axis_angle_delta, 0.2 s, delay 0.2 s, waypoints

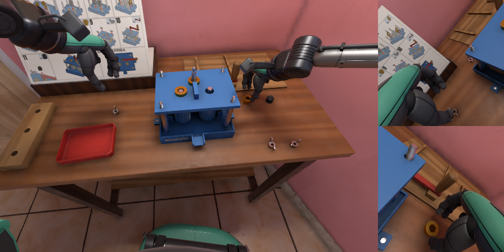R 578 -141 872, 2 2 -100, 98 20 3, 43, tips 15 17 124, 24 75 125, 6 76 126, -10 41 66, -21 39 59. L 461 258 991, -1 0 -100, -99 17 0, 39, tips 15 -19 125, 24 -74 125, 6 -74 126, -10 -40 66, -21 -39 60. Base. Head 6 46. Camera 142 9 1264, 58 8 -81, 11 -99 -2

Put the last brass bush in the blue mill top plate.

right position: -0.2 -0.1 -2.3; rotation: -0.15 -0.09 0.98 0.8; gripper: 3.3; thumb: 0.0 0.6 0.0; index: 0.0 -0.5 0.0; middle: 0.0 -0.6 0.0; ring: 0.0 0.0 0.0; little: 0.0 0.0 0.0
left position: 0.0 0.0 0.0; rotation: -0.77 -0.13 0.62 0.4; gripper: 4.0; thumb: 0.0 0.0 0.0; index: 0.0 0.0 0.0; middle: 0.0 0.0 0.0; ring: 0.0 0.0 0.0; little: 0.0 0.1 -0.1
base: 0.0 0.0 -0.1
